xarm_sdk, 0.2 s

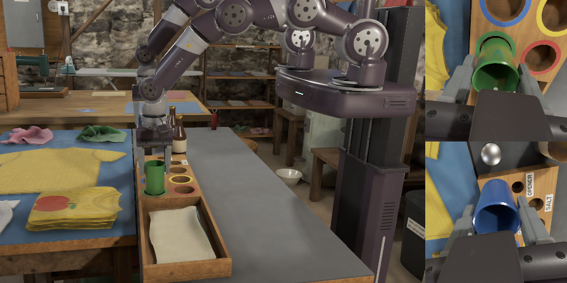R 552 -266 169, 0 0 -100, -100 -1 0, 57. L 548 44 106, 0 0 -100, -100 1 0, 58. Base. Camera 615 1071 486, -21 -94 -28, -98 21 3
right.set_servo_cartesian([551.9, -266.3, 169.1, -179.8, 0.0, -89.3])
right.set_gripper_position(517)
left.set_servo_cartesian([547.7, 44.1, 105.9, 179.9, 0.0, -90.6])
left.set_gripper_position(525)
base.move(0.0, 0.0, 0.0)

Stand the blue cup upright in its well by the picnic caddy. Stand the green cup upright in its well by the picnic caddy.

right.set_servo_cartesian([552.0, -266.4, 169.2, -179.8, 0.0, -89.3])
right.set_gripper_position(492)
left.set_servo_cartesian([548.0, 44.1, 100.9, 179.8, 0.0, -90.6])
left.set_gripper_position(506)
